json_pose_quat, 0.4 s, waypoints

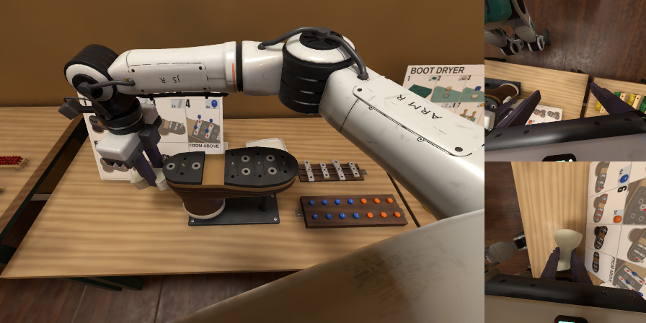R 468 89 897, 0 1 -100, 88 -48 -1, 27. L 365 381 1088, 0 0 -100, 0 100 0, 128. Base. Head -18 52. Camera 141 -22 1306, 59 -19 -79, -31 -95 0
{"right": {"position": [0.468, 0.089, 0.897], "rotation": [0.004, -0.861, -0.509, 0.000], "gripper": 0.027}, "left": {"position": [0.365, 0.381, 1.088], "rotation": [0.000, -0.001, 1.000, 0.000], "gripper": 0.128}, "base": [0.000, 0.000, 0.000], "head": [-0.315, 0.907]}

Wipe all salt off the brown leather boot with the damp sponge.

{"right": {"position": [0.498, 0.057, 0.897], "rotation": [-0.001, -0.969, -0.247, 0.001], "gripper": 0.022}, "head": [-0.314, 0.907]}
